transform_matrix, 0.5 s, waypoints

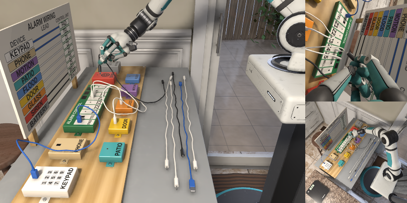R 708 -179 1038, 71 44 -55, 70 -52 49, 16, tips 0 32 88, 6 -4 143, -3 -9 127, -6 3 143, 17 4 104. Base. Camera 462 738 1377, 4 -87 -49, -100 -4 -1
matrix: 0.072 0.702 0.708 0.708 0.730 -0.521 0.442 -0.179 0.679 0.485 -0.550 1.038; gripper: 0.016; thumb: 0.000 0.032 0.088; index: 0.006 -0.004 0.143; middle: -0.003 -0.009 0.127; ring: -0.006 0.003 0.143; little: 0.017 0.004 0.104
base: 0.000 0.000 0.000

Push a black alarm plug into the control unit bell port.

matrix: -0.129 0.668 0.733 0.747 0.856 -0.297 0.422 -0.240 0.500 0.682 -0.534 0.948; gripper: 0.021; thumb: 0.000 0.028 0.100; index: -0.007 0.003 0.133; middle: -0.012 -0.016 0.112; ring: 0.005 -0.005 0.134; little: 0.020 0.007 0.094
